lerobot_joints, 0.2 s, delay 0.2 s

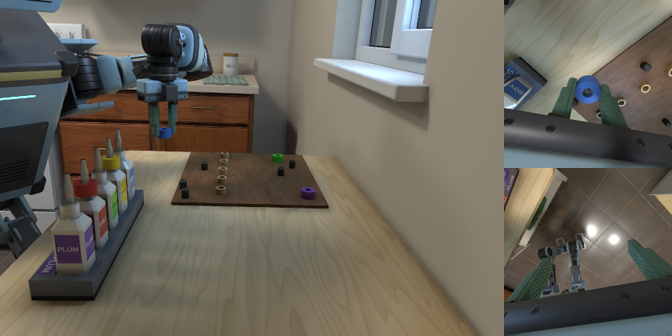R joints 152 62 -77 124 -56 112 -110, 358 -279 1041, 0 0 -100, 0 -100 0, 110. L joints 144 77 -86 140 111 -101 52, 332 310 924, -1 0 -100, 23 97 0, 33. Torso joints 293. Base. Camera 1062 -317 1153, -56 76 -32, 80 60 4
{"right_j1.pos": 152.4, "right_j2.pos": 62.1, "right_j3.pos": -77.4, "right_j4.pos": 123.9, "right_j5.pos": -56.1, "right_j6.pos": 112.0, "right_j7.pos": -109.9, "right_grip.pos": 100, "left_j1.pos": 143.7, "left_j2.pos": 76.9, "left_j3.pos": -86.5, "left_j4.pos": 139.7, "left_j5.pos": 110.6, "left_j6.pos": -101.0, "left_j7.pos": 51.5, "left_grip.pos": 30, "t1.pos": 293.0, "forward.pos": 0.0, "left.pos": 0.0, "turn_left.pos": 0.0}

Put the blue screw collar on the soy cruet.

{"right_j1.pos": 152.3, "right_j2.pos": 62.2, "right_j3.pos": -77.4, "right_j4.pos": 124.0, "right_j5.pos": -56.2, "right_j6.pos": 111.9, "right_j7.pos": -110.0, "right_grip.pos": 100, "left_j1.pos": 151.5, "left_j2.pos": 57.8, "left_j3.pos": -89.6, "left_j4.pos": 132.5, "left_j5.pos": 117.1, "left_j6.pos": -96.8, "left_j7.pos": 103.2, "left_grip.pos": 17, "t1.pos": 293.1, "forward.pos": 0.0, "left.pos": 0.0, "turn_left.pos": 0.0}
